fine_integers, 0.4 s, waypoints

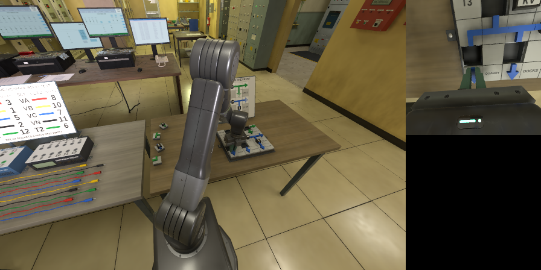R 370 -340 847, 0 0 -100, -2 -100 0, 9. Base. Head -16 43. Camera -89 -25 1469, 70 -20 -69, -28 -96 0
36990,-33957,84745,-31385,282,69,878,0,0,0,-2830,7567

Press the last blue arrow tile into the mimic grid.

36970,-33907,83910,-31386,292,68,2378,18,1,4,-2821,7564
